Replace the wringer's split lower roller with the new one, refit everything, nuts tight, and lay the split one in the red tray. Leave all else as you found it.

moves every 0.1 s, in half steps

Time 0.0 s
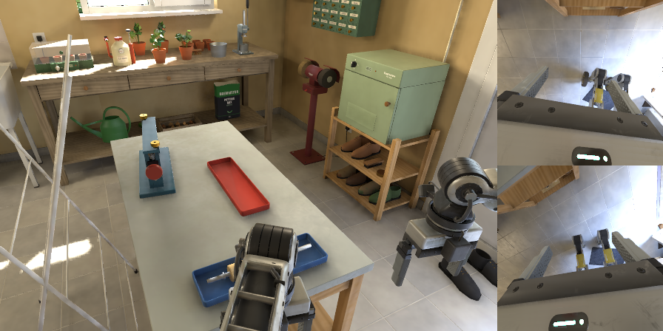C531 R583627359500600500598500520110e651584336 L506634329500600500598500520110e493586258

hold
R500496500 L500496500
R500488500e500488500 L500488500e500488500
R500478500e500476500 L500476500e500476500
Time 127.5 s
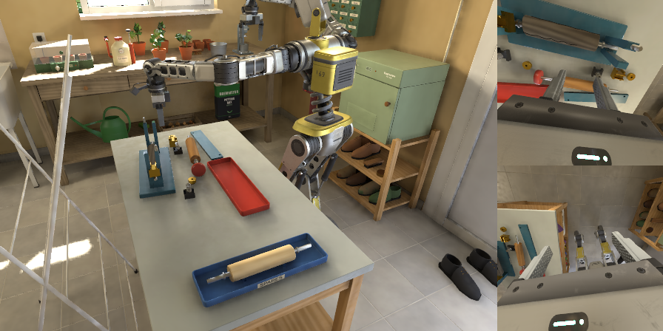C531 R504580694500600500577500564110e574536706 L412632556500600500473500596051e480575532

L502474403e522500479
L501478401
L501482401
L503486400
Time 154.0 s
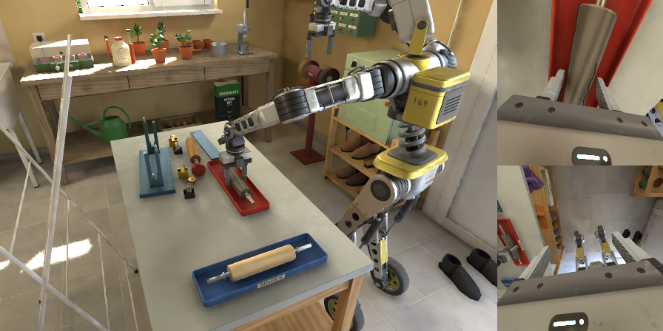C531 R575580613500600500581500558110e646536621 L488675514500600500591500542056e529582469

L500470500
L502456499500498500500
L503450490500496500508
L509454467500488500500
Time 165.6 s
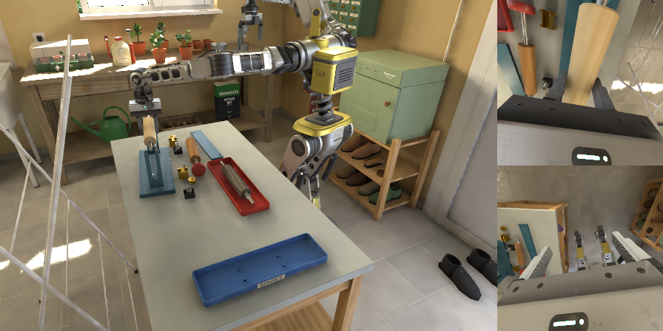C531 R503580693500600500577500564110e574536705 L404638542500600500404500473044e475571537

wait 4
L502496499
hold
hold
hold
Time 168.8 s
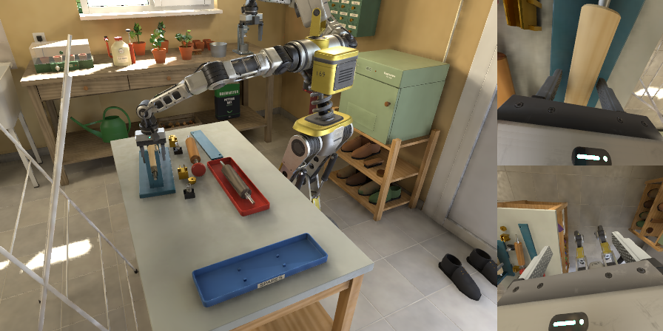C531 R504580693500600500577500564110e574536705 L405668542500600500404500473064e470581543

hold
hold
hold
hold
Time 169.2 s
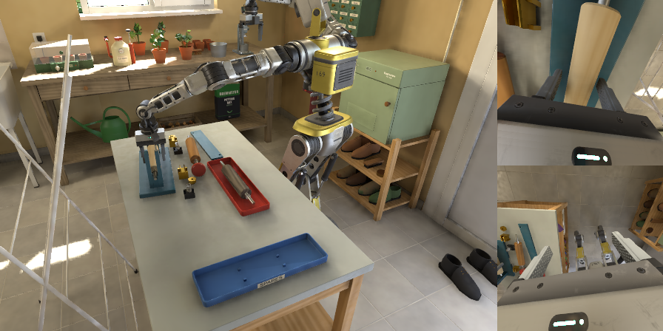C531 R504580693500600500577500564110e574536705 L404668542500600500404500473064e469582543

hold
L499498498
L499486498
L500472500
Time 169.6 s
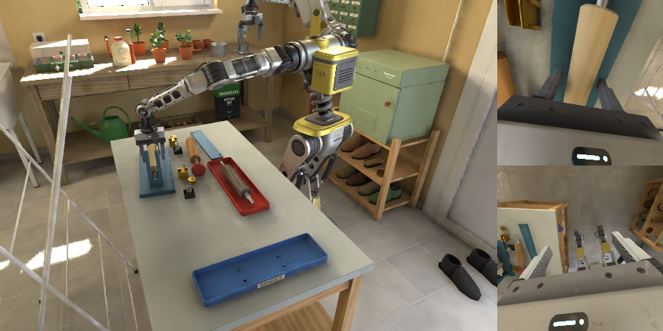C531 R504580693500600500577500564110e574536705 L404666542500600500404500473064e470581543

L500454500
L502442499500502500500
L509448496500514500500
L520462493500530500487
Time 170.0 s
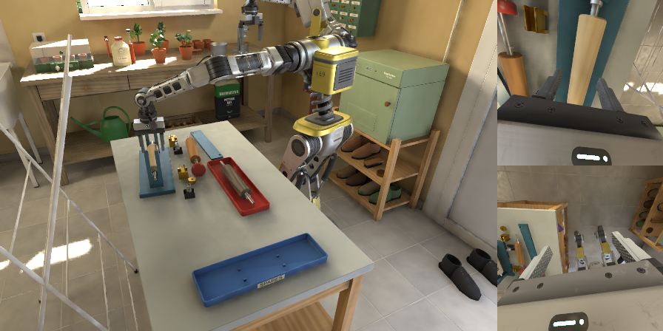C531 R504580693500600500577500564110e574536705 L406655541500600500402500480064e473575539

L532474490500546500500
L541482486500556500500
L543490484500560500500
L541496486500560500500e532478475
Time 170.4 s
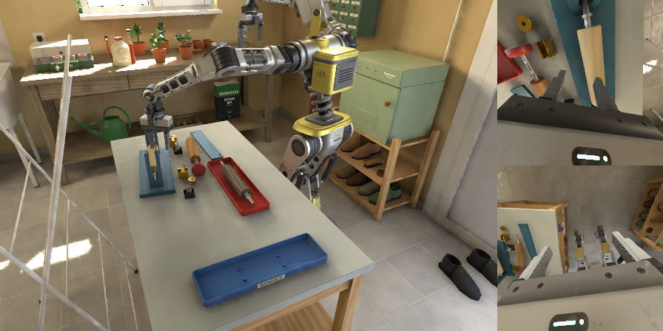C531 R504580693500600500577500564110e574536705 L414652538499600500403499523051e479567534

L540500487502560499500
L540502487502562499500
L538506485499562498500
L538508485499562498500
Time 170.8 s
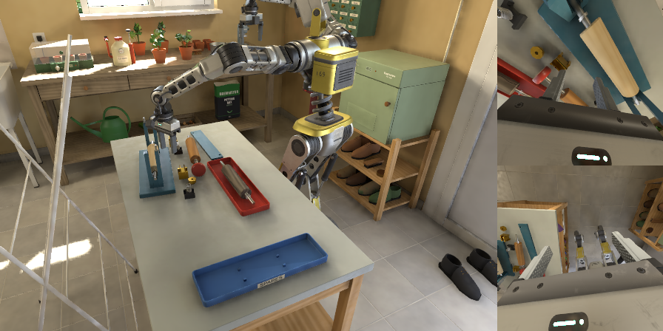C531 R504580693500600500577500564110e574536705 L423653535500600500423500564051e485563530

L540510487500562500500
L541512486500560500500
L541520486500558500500
L535526487500552500500
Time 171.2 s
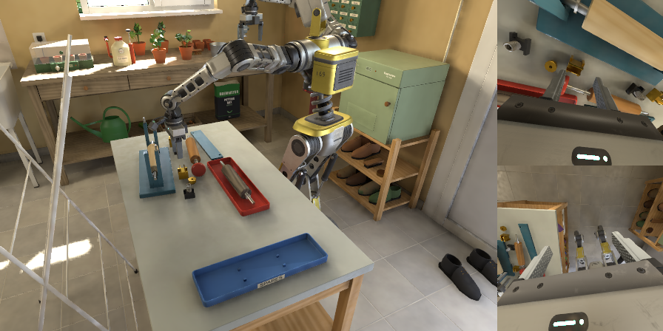C531 R504580693500600500577500564110e574536705 L432656532500600500459500591051e491561526

L523526491500538500500
L512522496500522500500
L504512499500510500500
hold
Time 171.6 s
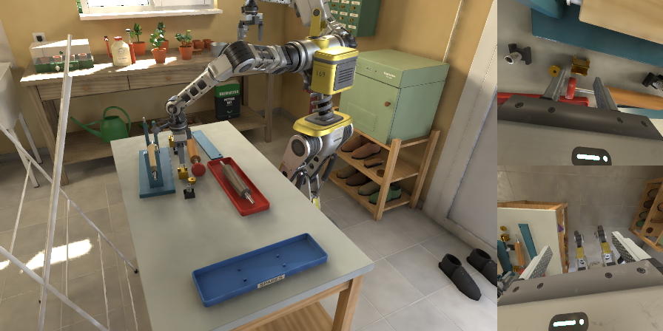C531 R504580693500600500577500564110e574536705 L434660531499600500473500596051e492562526

L500500500
hold
L500502500
L500512500
L500524500
L498536501
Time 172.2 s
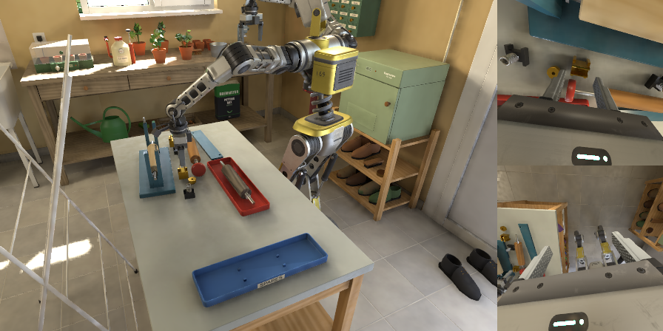C531 R504580693500600500577500564110e574536705 L435664531500600500473500596051e491563526

L497542500
L500536500
L500524500
hold
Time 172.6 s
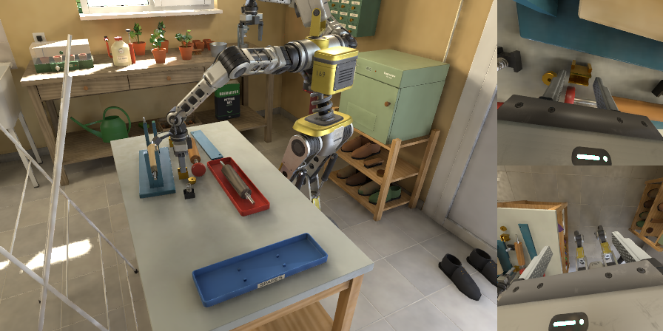C531 R504580693500600500577500564110e574536705 L434671531499600500473500596051e487566528

L500502500
hold
L500500500499500498460
L500500500499500498460
L500500500500500500460
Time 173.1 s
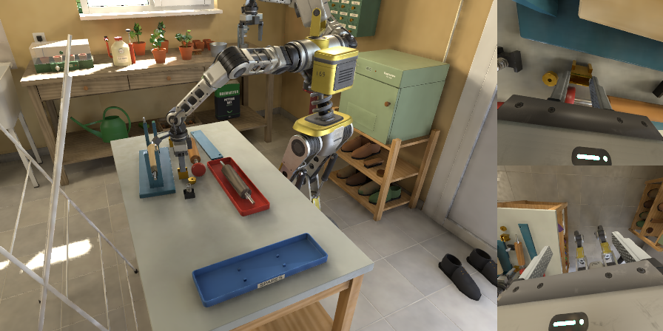C531 R504580693500600500577500564110e574536705 L434671531500600500473500596037e487566528

hold
hold
hold
L500486500
L500468500
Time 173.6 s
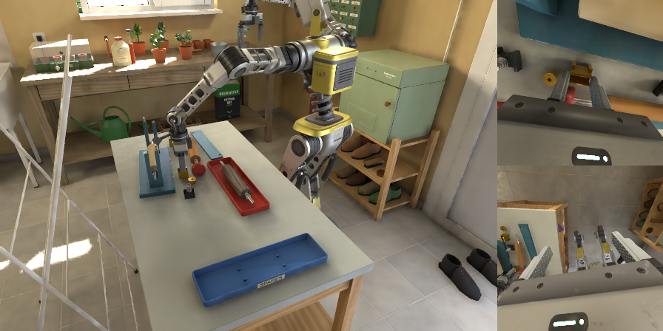C531 R504580693500600500577500564110e574536705 L434670532500600500473500596037e487566528

L502442499
L500418500
L499404498
L498402497
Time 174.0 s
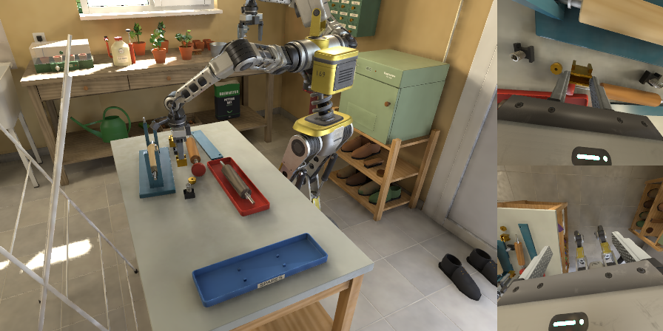C531 R504580693500600500577500564110e574536705 L434654531500600500473500596037e494559525

L493398493
L485396486
L476398473
L466406463
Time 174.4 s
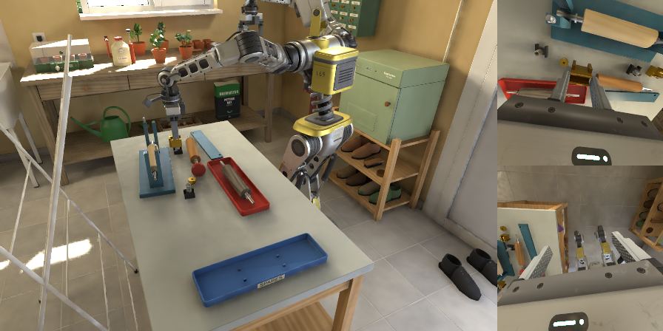C531 R504580693500600500577500564110e574536705 L431631528500600500473500596037e499553525

L454420452
L442438443
L439468438
L440496439
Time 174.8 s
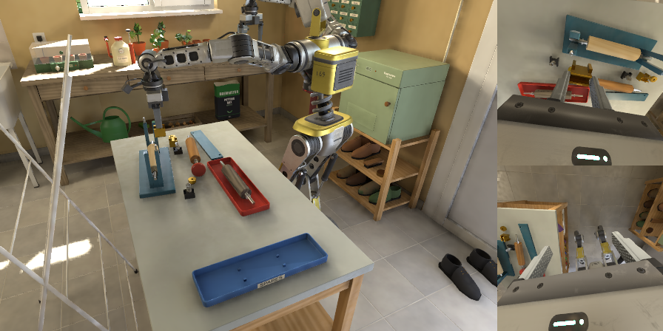C531 R504580693500600500577500564110e574536705 L420618516500600501473499596037e490557528

L459516456
L479524478
L492516489
L498506497
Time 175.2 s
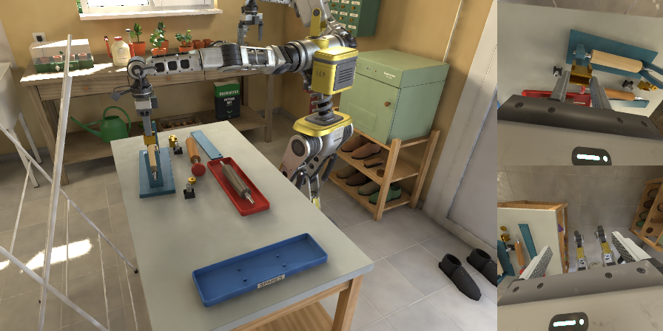C531 R504580693500600500577500564110e574536705 L414622510500600500473500596037e482563532

hold
hold
L502498499
hold
L500504500
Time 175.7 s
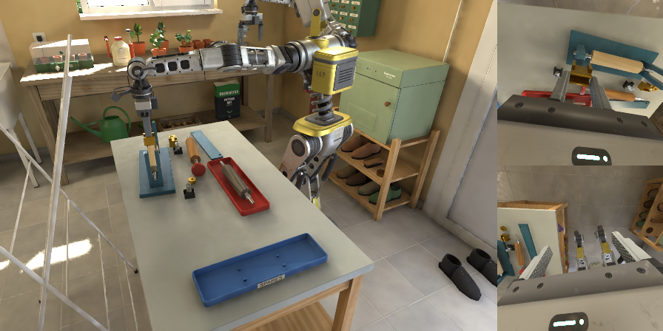C531 R504580693500600500577500564110e574536705 L414622510500600500473500596037e482563532

L499516498
L497528500
L498538501
L501546502
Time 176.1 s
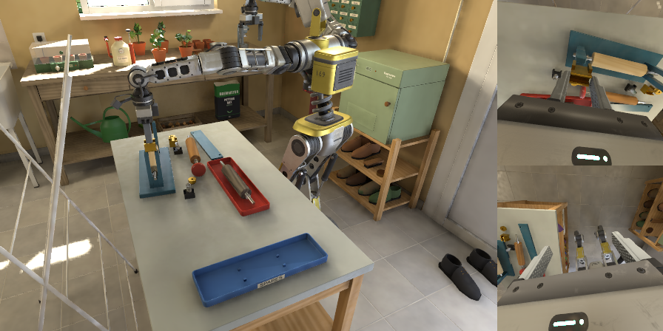C531 R504580693500600500577500564110e574536705 L413629509500600500473500596037e482566532

L500552500
L498556501
L500564503
L500566503
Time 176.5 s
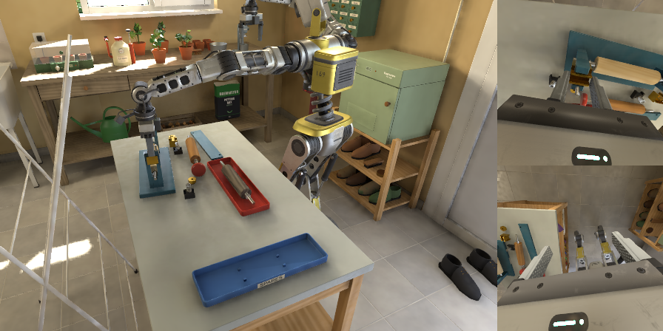C531 R504580693500600500577500564110e574536705 L413643509500600499473501596037e480570533

L498564504
L498554504503498500500
L499538506
L499520506
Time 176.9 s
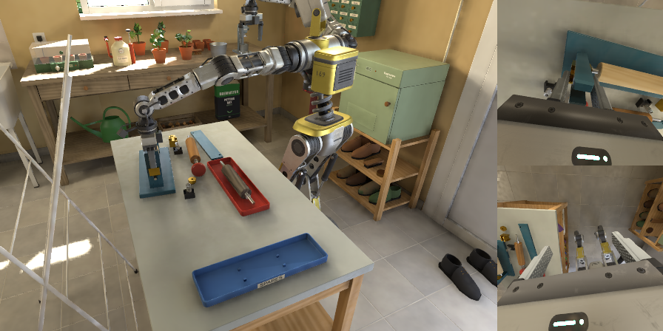C531 R504580693500600500577500564110e574536705 L413653509500600500472500596037e477575535

L499508506
hold
hold
L500498500500500500500
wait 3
L500498500500500500514
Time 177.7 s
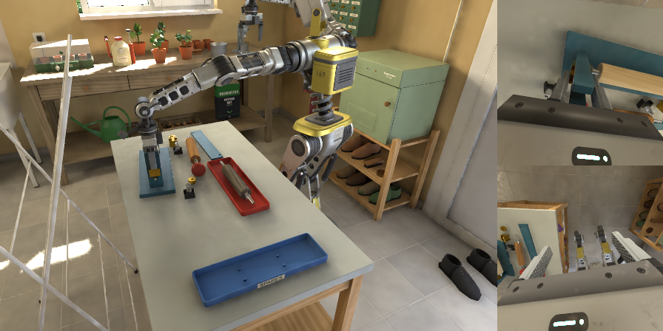C531 R504580693500600500577500564110e574536705 L413654509500600500472500596037e476575535

L500500500
hold
hold
L500500500
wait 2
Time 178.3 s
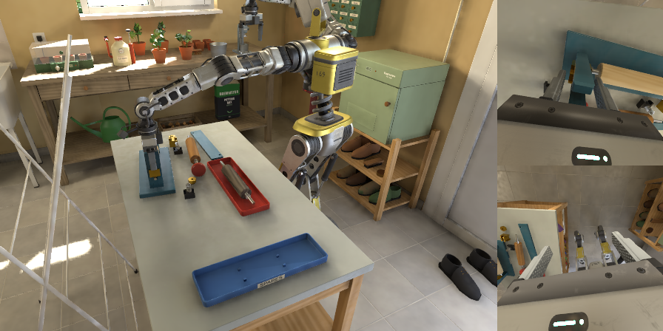C531 R504580693500600500577500564110e574536705 L413654509500600500472501596051e476575535

L500486503
L500468503503500500500
L501444502
L501426502500502500500
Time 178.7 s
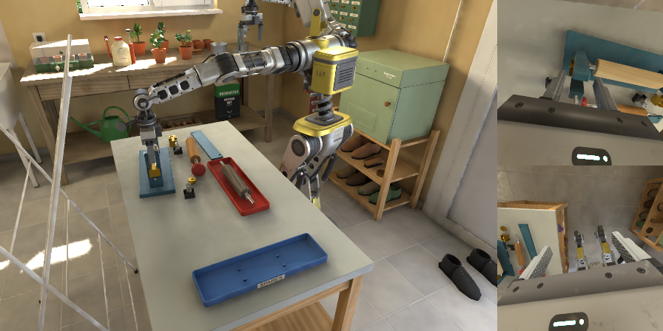C531 R504580693500600500577500564110e574536705 L413645509500600501473499596051e479572534

L500414503500514500500
L496416512500528500513
L491440529500542500500
L486470546500552500500
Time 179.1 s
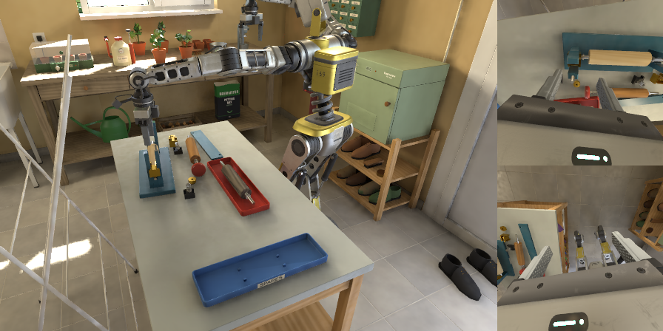C531 R504580693500600500577500564110e574536705 L412629514500600500497500600064e482567532

L485498555500558500500
L485518555500562500500
L485530552500562500500
L487534548500562500500
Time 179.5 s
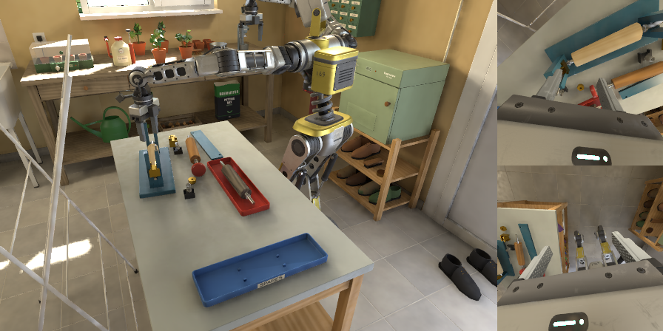C531 R504580693500600500577500564110e574536705 L409633525500600500542500591064e480568533

L488536545500562500500
L488540542500562500500
L487544544500564500500
L487546541500562500500
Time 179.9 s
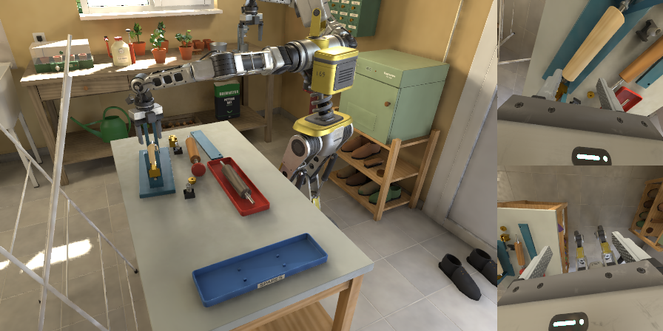C531 R504580693500600500577500564110e574536705 L406642535500600500580500560064e477571535

L489552540500558500500
L489556537500554500500
L493548525500540500500
L496534512500522500500
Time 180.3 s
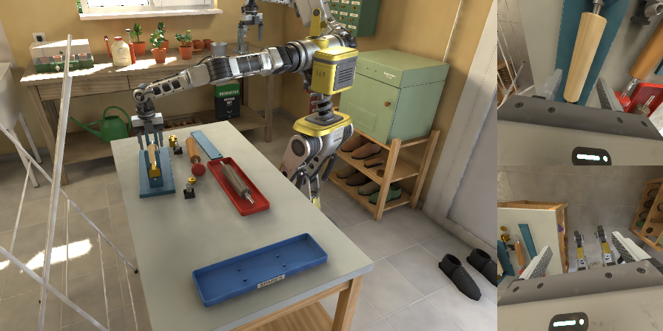C531 R504580693500600500577500564110e574536705 L404653542500600500596500530064e473576539

L500516503500510500500
hold
L500500500
hold
L500502500
L500508500
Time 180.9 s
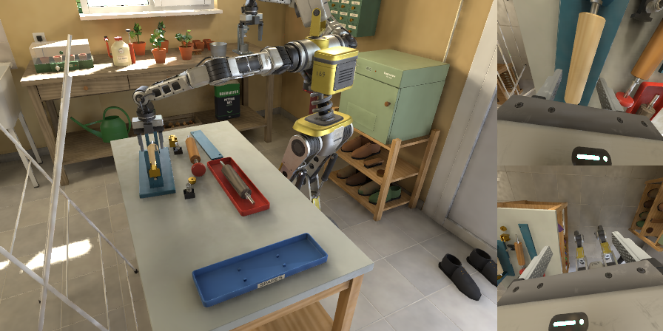C531 R504580693500600500577500564110e574536705 L404655542500600500596500527064e472577539

L500518500
L500534500
L500546500
L498544501
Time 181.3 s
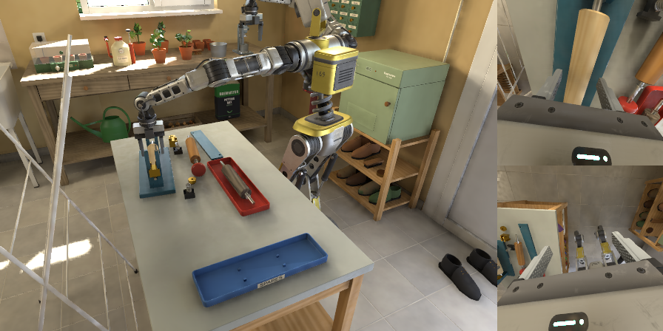C531 R504580693500600500577500564110e574536705 L404662542500600500596500527064e471579541

L500536500
L500526500
L502518499
L500510500
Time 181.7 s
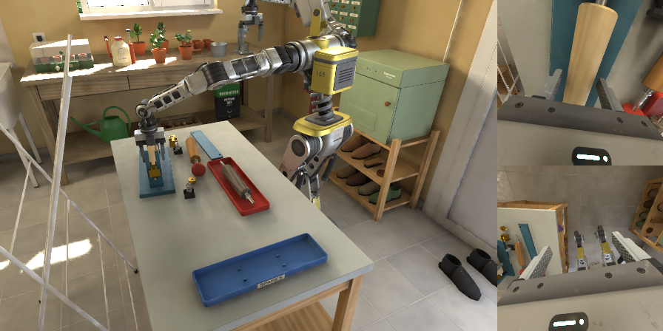C531 R504580693500600500577500564110e574536705 L404668542500600500596500527064e469582543

hold
hold
L500498500500500500460
L500498500500500500460
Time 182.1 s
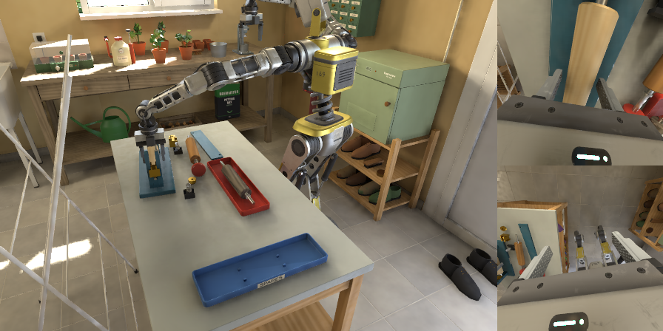C531 R504580693500600500577500564110e574536705 L404668542500600500596500527059e469582544

L500500500500500500460
L500500500500500500490
L500500500500500500490
L500500500500500500490
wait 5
L500500497
L501500494
hold
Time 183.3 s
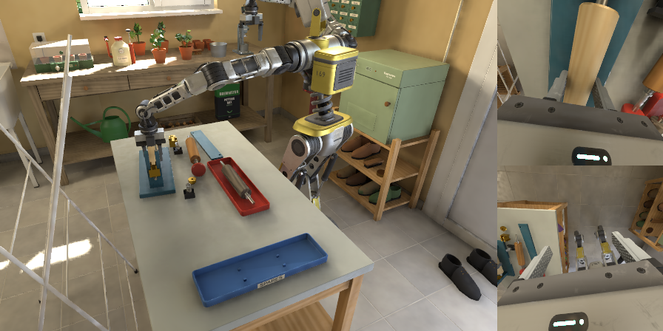C531 R504580693500600500577500564110e574536705 L404668542500600500596500527044e469582544

hold
hold
L502500499500500500520
hold
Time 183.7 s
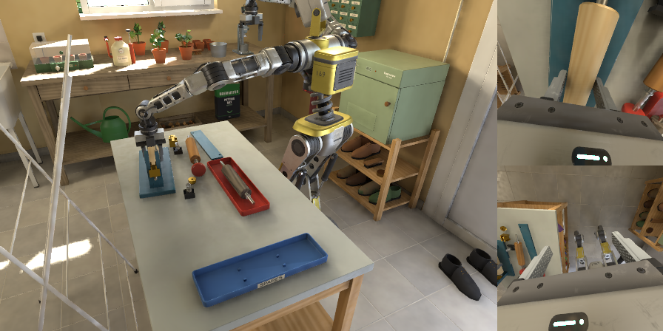C531 R504580693500600500577500564110e574536705 L404668541500600500596500527064e469582543

L500500500
hold
hold
hold
L500486500
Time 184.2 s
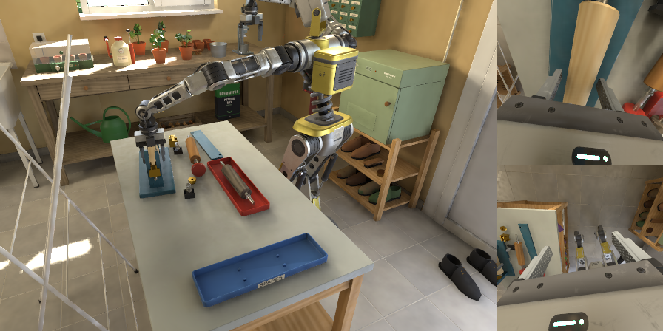C531 R504580693500600500577500564110e574536705 L405668541500600500596500527064e469582543

L500470500
L500452500
L500442503500496500500
L503448518500484500500
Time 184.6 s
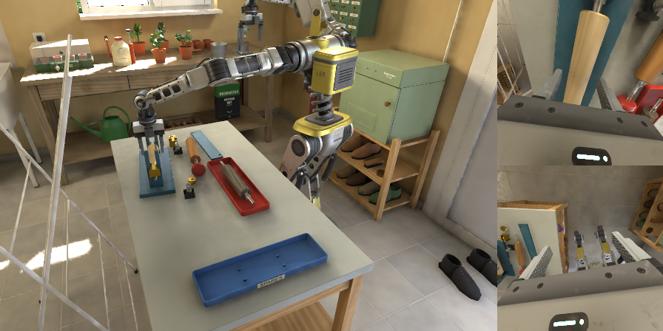C531 R504580693500600500577500564110e574536705 L404657542500600500595500530064e472578540

L505462535500470500487
L506476554500454500500
L507486566500444500500
L509492565500440500500
